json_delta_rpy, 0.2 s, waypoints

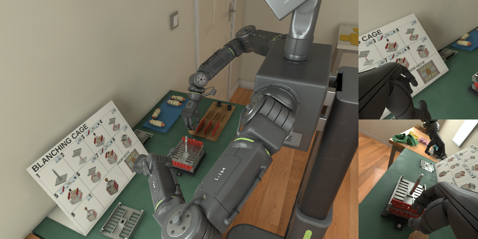R 401 -96 123, -24 7 -97, 25 97 1, 16, tips 12 25 104, 20 53 105, 5 54 105, -8 34 53, -18 34 48. L 448 203 132, 7 -36 -93, -97 18 -14, 19, tips 14 -18 91, 14 -61 92, 5 -37 62, -8 -34 55, -18 -33 50. Base. Camera 15 759 855, 38 -71 -59, -90 -44 -5

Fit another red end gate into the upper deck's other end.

{"right": {"position": {"x": -5.6, "y": -55.2, "z": 4.6}, "rotation": {"roll": 0.3, "pitch": 0.5, "yaw": -23.5}, "thumb": {"thumb_x": 0.1, "thumb_y": 0.5, "thumb_z": 0.2}, "index": {"index_x": 0.0, "index_y": -0.5, "index_z": 0.0}, "middle": {"middle_x": 0.0, "middle_y": 0.1, "middle_z": 0.0}, "ring": {"ring_x": 0.0, "ring_y": 0.0, "ring_z": 1.7}, "little": {"little_x": 0.0, "little_y": -1.0, "little_z": 2.0}}, "left": {"position": {"x": -0.3, "y": -1.0, "z": 0.6}, "rotation": {"roll": 0.1, "pitch": 0.0, "yaw": 0.0}, "thumb": {"thumb_x": -0.1, "thumb_y": 0.0, "thumb_z": 0.0}, "index": {"index_x": 0.0, "index_y": -0.1, "index_z": 0.1}, "middle": {"middle_x": 0.0, "middle_y": 0.0, "middle_z": 0.1}, "ring": {"ring_x": 0.0, "ring_y": -0.2, "ring_z": 0.1}, "little": {"little_x": 0.0, "little_y": -0.1, "little_z": -0.4}}, "base": {"forward": -0.1, "left": 0.1, "turn_left": 0.0}}
